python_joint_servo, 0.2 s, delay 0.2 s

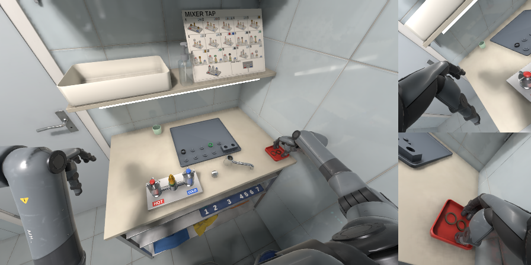R joints 10 54 -3 61 72 -44 -26, 539 -626 22, 4 1 -100, 100 -2 4, 43, tips 17 14 123, 26 74 125, 6 74 125, -13 40 65. L joints 11 8 2 138 7 -112 7, 468 267 272, 0 0 -100, -100 0 0, 96, tips 17 13 122, 29 -106 123, 6 -107 125, -18 -107 121. Torso joints 761. Base. Camera 130 -22 681, 71 -19 -68, -26 -96 0
right.servo_j([0.175, 0.950, -0.046, 1.062, 1.262, -0.773, -0.457])
right.gripper.move(0.043)
right.move_thumb(0.017, 0.014, 0.123)
right.move_index(0.026, 0.074, 0.125)
right.move_middle(0.006, 0.074, 0.125)
right.move_ring(-0.013, 0.040, 0.065)
left.servo_j([0.186, 0.136, 0.030, 2.415, 0.116, -1.948, 0.126])
left.gripper.move(0.096)
left.move_thumb(0.017, 0.013, 0.122)
left.move_index(0.029, -0.106, 0.123)
left.move_middle(0.006, -0.107, 0.125)
left.move_ring(-0.018, -0.107, 0.121)
torso.move(0.761)
base.move(0.000, 0.000, 0.000)

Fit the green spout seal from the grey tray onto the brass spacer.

right.servo_j([0.111, 0.981, -0.041, 1.253, 1.158, -0.799, -0.251])
right.gripper.move(0.037)
right.move_thumb(0.017, 0.020, 0.124)
right.move_middle(0.006, 0.073, 0.125)
right.move_ring(-0.013, 0.040, 0.066)
left.servo_j([0.187, 0.136, 0.030, 2.414, 0.117, -1.948, 0.125])
